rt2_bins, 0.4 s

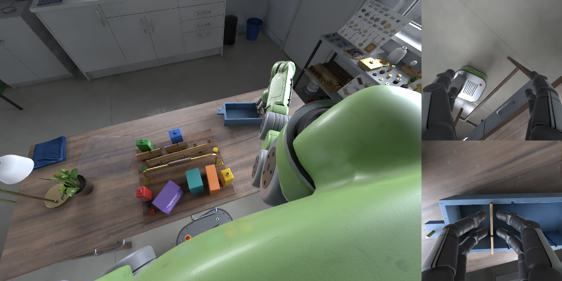R 454 -586 78, 2 3 -100, 47 88 4, 17, tips 18 -17 147, 18 16 147, -18 16 147, -18 -16 147. L 64 596 125, 0 0 -100, 89 45 0, 126, tips 18 74 147, 18 -74 147, -18 -74 147, -18 74 147. Base. Head -30 60. Camera 90 -34 772, 43 -25 -87, -50 -87 0

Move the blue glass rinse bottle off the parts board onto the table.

0 136 169 163 128 129 135 119 128 110 128 128 145 128 128 145 128 128 111 128 128 128 128 128 128 128 0 128 128 128 128 128 128 128 128 128 128 128 128 128 128 128 128 128
